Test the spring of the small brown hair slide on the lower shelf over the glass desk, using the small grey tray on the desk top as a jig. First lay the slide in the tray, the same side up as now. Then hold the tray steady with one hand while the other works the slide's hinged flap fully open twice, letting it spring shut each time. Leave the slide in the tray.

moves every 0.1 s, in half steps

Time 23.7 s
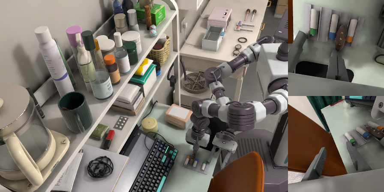C544 R557813436451541423419510558060e573771553 L536819458491598483411500546000e577716433

L493498484
L496496492500500500500
L500490498
L502484502
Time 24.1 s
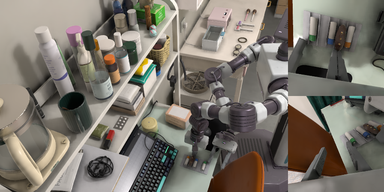C544 R558813436451541423419510558060e573771553 L535819455491598483411500546000e578716432

L502478502
L500476498
L500482498
hold
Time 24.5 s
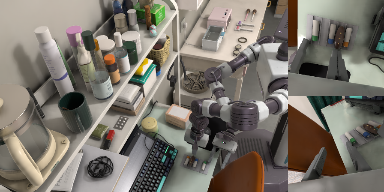C544 R558813436451541423419510558060e573771553 L535815455491598483411500546000e579714431

hold
hold
hold
L498500496
L496504490500498500500
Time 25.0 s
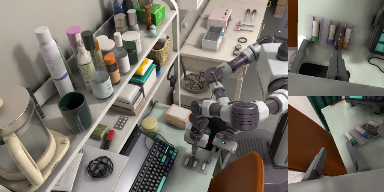C544 R558813436451541423419510558060e573771553 L534815454491598483411500546000e579714431

L496510492
L500514498
L502514500
L502512502
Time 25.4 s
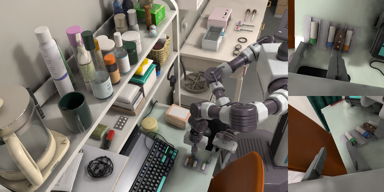C544 R558813436450541423419510558060e573771553 L534818453491598483411500545000e579716431

L502510500
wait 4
L502504500
hold
hold
hold
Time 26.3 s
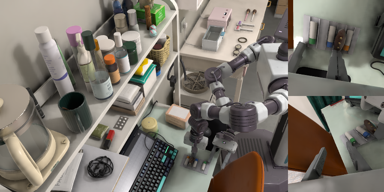C544 R558813436451541423419510558060e573771553 L534818453491598483411500545000e578716431

L502496500
L502486500
L502480500
L502482502
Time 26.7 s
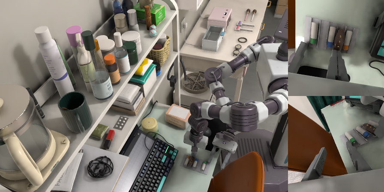C544 R558813436450541423419510558060e573771553 L534817453491598483411500545000e579715431

L502488502
hold
hold
hold
L502506502
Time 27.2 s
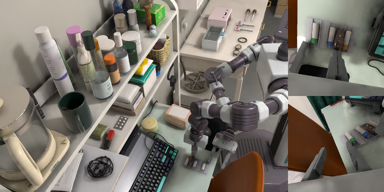C544 R558813436451541423419510558060e573771553 L534815453492598483411500545000e579714431

L502516502
L502520502e490522500
L502516502
L502510500
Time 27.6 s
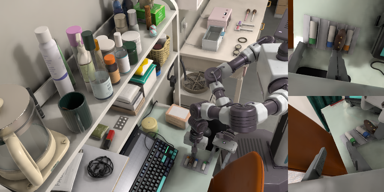C544 R558813436451541423419510558060e573771553 L534819453491598483411500545000e578717431

hold
hold
hold
hold
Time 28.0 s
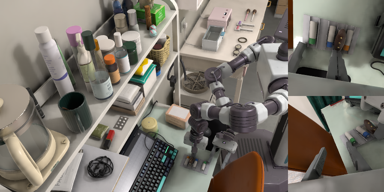C544 R558813436451541423419510558060e573771553 L534819453491598483411500545000e578717431

L502496500
L502488500
L502478500
L502472502
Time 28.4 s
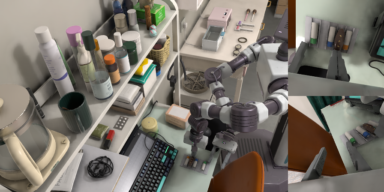C544 R558813436450541423419510558060e573771553 L534816453492598483411500545000e579716431

L502466502
L502462502
R502492500 L502466502
R502484500 L502472502
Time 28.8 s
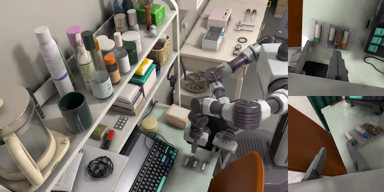C544 R558812436451541423419510558060e573771553 L534810453491598483411500545000e581712431

L502482502
R502492502
hold
hold
R504492506 L504492502498500500540
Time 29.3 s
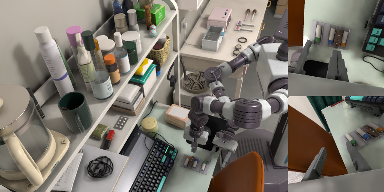C544 R558811436451541423419510558060e573770553 L534808453491598483411500545000e581711431

R508482510 L506482506498500500540
R513466519 L511464514500500500540
R519454527 L513450519500500500540e513462515
R523446535 L515444521500500500540e515456519
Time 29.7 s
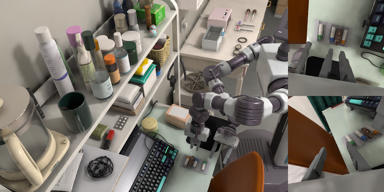C544 R559807438451541423419510558060e571769556 L535803455492598483411500545019e583706432

R526440541 L515446521500500500536
R526440541 L511458514
R526444539 L508472510
R521458529 L504486506
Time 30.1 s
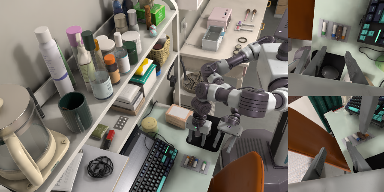C544 R565794447451541423419510557060e569768561 L537794458492598483411500545060e586700435

R513472521
R508486510
hold
hold
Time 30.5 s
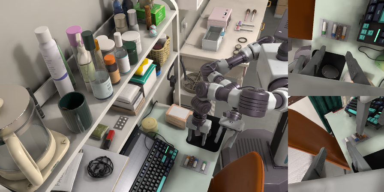C544 R566790449451541423419510558060e569768561 L537793458492598483411500545060e586700435

R502498502
hold
hold
hold
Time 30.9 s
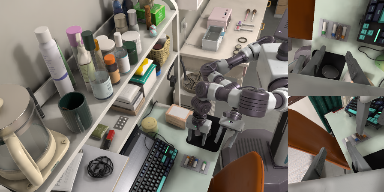C544 R566790449451541423419510558060e569768561 L537793458492598483411500545060e586700435

hold
hold
hold
hold
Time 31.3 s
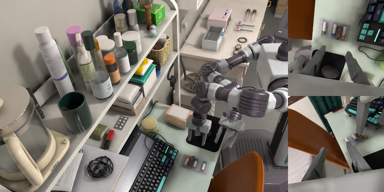C544 R566790449451541423419510558060e569768561 L537793458492598483411500545060e586700435

done
